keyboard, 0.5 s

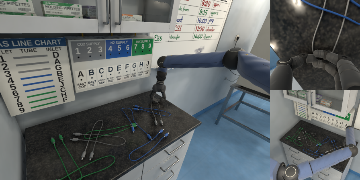R 233 641 1010, -1 100 0, -100 -1 -9, 0, tips 0 -8 159, 15 5 160, -15 5 160. Base. Camera 644, 3 47 88, 100 -7 0

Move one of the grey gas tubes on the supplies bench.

> a8 r72 s40 i7 q6 j1
